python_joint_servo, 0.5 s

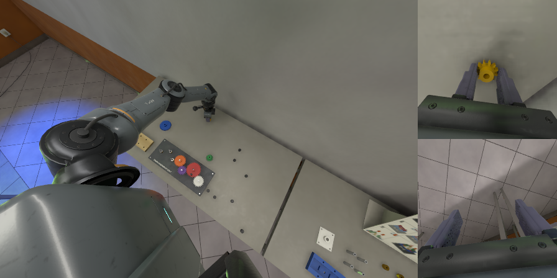R joints -37 90 -57 119 5 -28 88, 20 -440 95, 0 0 -100, 0 100 0, 94. L joints 54 35 -96 33 -50 5 47, 494 467 23, 0 0 -100, 69 72 0, 36. Torso joints 622. Base. Head 54 69. Camera 193 45 929, 21 29 -93, 81 -59 0
right.servo_j([-0.645, 1.578, -1.002, 2.074, 0.086, -0.496, 1.534])
right.gripper.move(0.094)
left.servo_j([0.934, 0.617, -1.672, 0.577, -0.871, 0.090, 0.828])
left.gripper.move(0.036)
torso.move(0.622)
base.move(0.000, 0.000, 0.000)
head.move(0.944, 1.201)

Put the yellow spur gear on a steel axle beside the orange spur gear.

left.servo_j([0.936, 0.631, -1.666, 0.604, -0.875, 0.077, 0.835])
left.gripper.move(0.000)
head.move(0.941, 1.201)
